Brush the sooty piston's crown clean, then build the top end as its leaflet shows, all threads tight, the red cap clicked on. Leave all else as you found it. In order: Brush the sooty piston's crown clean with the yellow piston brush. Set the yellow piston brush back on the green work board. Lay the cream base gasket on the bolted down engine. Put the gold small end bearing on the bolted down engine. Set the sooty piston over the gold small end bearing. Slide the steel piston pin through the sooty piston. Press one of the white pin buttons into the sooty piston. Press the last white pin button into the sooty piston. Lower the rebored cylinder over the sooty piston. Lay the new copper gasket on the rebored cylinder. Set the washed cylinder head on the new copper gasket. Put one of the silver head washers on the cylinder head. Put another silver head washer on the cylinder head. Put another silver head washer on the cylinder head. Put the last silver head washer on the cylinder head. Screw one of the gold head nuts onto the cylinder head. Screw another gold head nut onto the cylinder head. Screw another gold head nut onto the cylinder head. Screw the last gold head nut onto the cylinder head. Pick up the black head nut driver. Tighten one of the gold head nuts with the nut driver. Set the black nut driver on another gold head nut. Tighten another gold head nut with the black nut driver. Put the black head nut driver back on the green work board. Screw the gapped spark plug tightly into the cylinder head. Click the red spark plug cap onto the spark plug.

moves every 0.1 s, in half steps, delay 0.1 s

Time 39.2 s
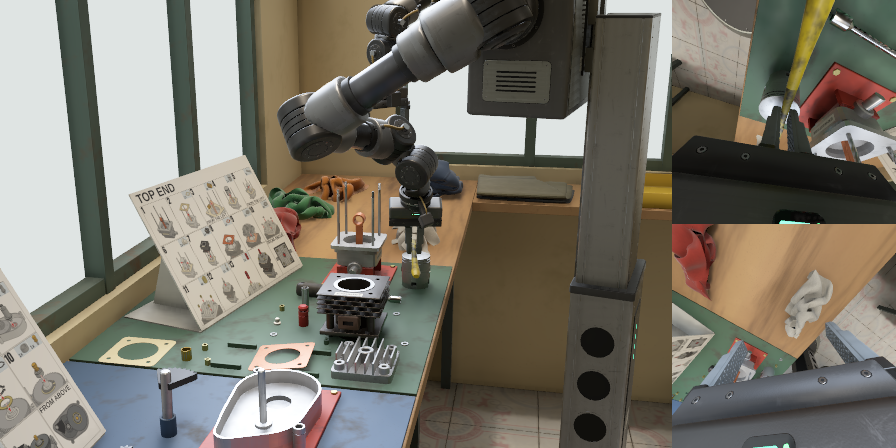C516 R531587748500600500583500556110e577487773 L540634658502594535400500506010e487555600

L526504429e499516460
L556504470e520522518
L557502531e532516574
L532502572e530504586
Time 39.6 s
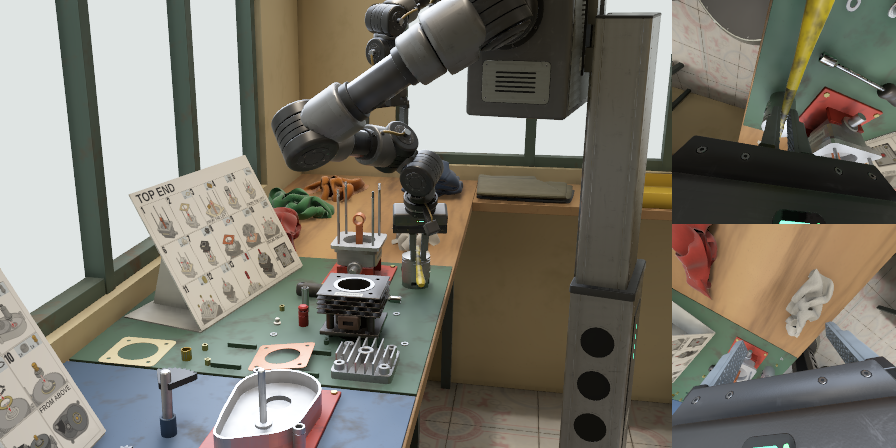C516 R531586747500600501583500556110e577487773 L545634648502594535400500506010e486556592

L485502575e508486553
L450504547e485478504
L439504485e468482448
L455504436e467494418
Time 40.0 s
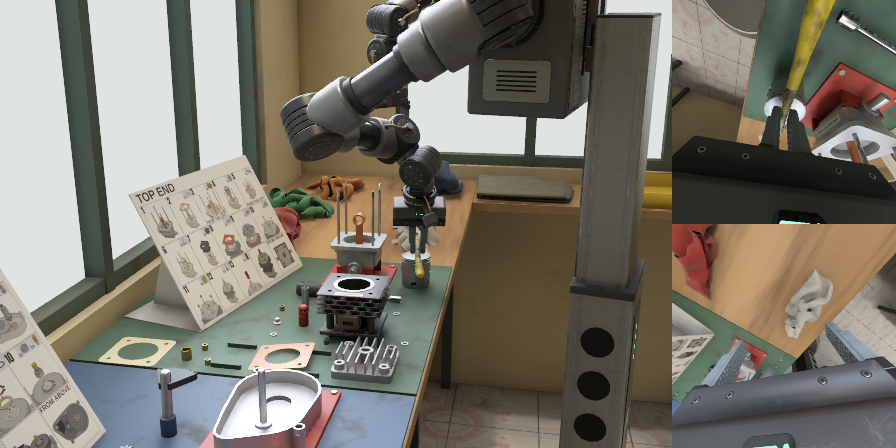C516 R531587748500600500583500556110e577487773 L541634659502594535400500506010e487554600

L498504417e484508430
L538504436e505520474
L559504493e523520543
L553502546
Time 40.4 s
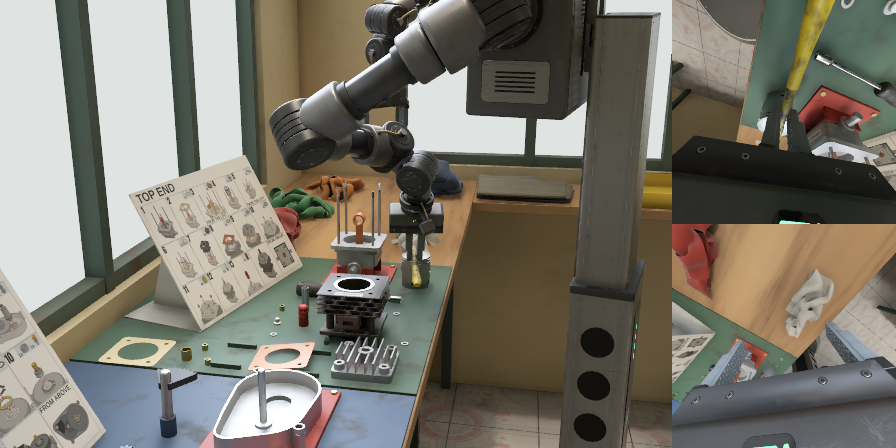C516 R530586747500600501583500556110e577487773 L542634647502593535400500506010e485556591

L515502576
L474502571
L443504524
L439504469
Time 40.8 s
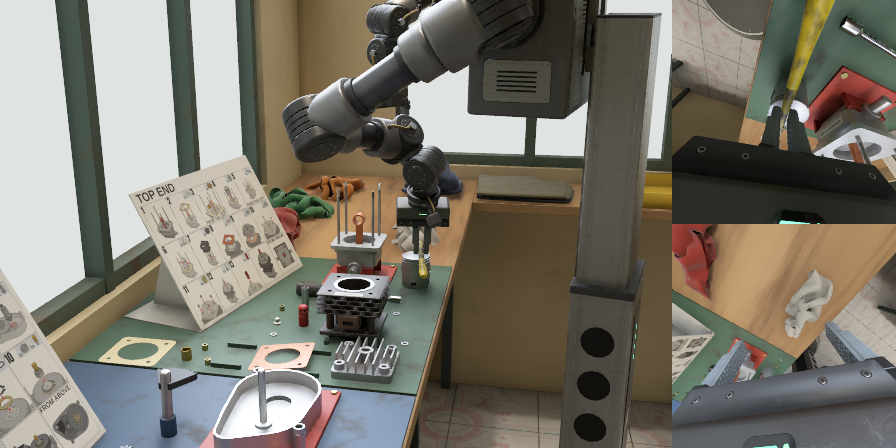C516 R531587748500600500583500556110e577487773 L543633660502594534400500506010e488555602

L468504426e471496420
L510504417e489508440
L550504455e514520502
L561502509e528522556
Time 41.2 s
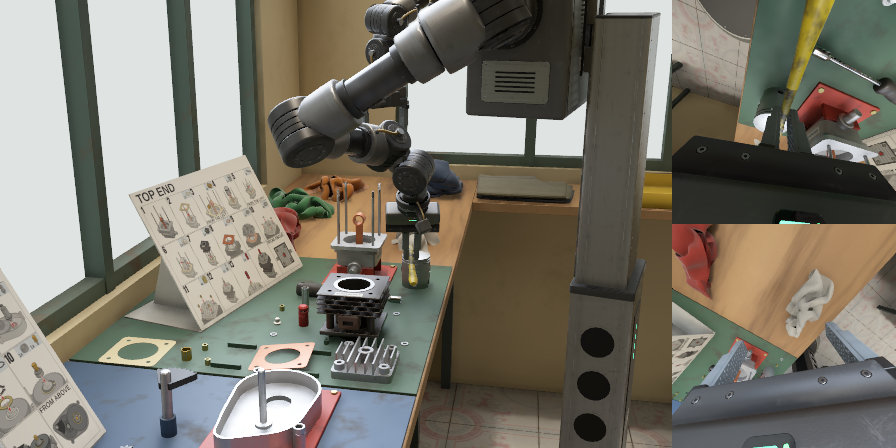C516 R530586747500600500583500556110e577487773 L540634648502594535400500506010e485555591

L539502561e530508584
L506500583e519492575
L485490561e503478547
L475478521e486474514
